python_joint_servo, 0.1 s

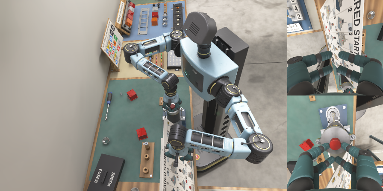R joints 95 13 -91 125 -91 85 149, 274 38 1004, 6 7 -100, -79 61 0, 25, tips 18 -20 131, 19 21 132, -19 6 126, -19 -8 126. L joints 111 78 -95 118 -79 101 1, 396 330 1081, 0 0 -100, 78 -63 0, 11, tips 19 14 109, 19 -14 109, -19 -13 109, -19 13 109. Torso joints 723. Base. Camera 571 689 2124, -14 -59 -80, -89 43 -16
right.servo_j([1.652, 0.236, -1.580, 2.179, -1.580, 1.489, 2.600])
right.gripper.move(0.025)
right.move_thumb(0.018, -0.020, 0.131)
right.move_index(0.019, 0.021, 0.132)
right.move_middle(-0.019, 0.006, 0.126)
right.move_ring(-0.019, -0.008, 0.126)
left.servo_j([1.932, 1.368, -1.663, 2.052, -1.383, 1.768, 0.019])
left.gripper.move(0.011)
left.move_thumb(0.019, 0.014, 0.109)
left.move_index(0.019, -0.014, 0.109)
left.move_middle(-0.019, -0.013, 0.109)
left.move_ring(-0.019, 0.013, 0.109)
torso.move(0.723)
base.move(0.000, 0.000, 0.000)

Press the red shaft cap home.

right.servo_j([1.653, 0.235, -1.579, 2.177, -1.578, 1.490, 2.599])
right.gripper.move(0.035)
right.move_thumb(0.018, -0.026, 0.131)
right.move_index(0.019, 0.027, 0.131)
right.move_middle(-0.019, 0.017, 0.128)
right.move_ring(-0.019, -0.018, 0.128)
left.gripper.move(0.012)
left.move_middle(-0.019, -0.012, 0.108)
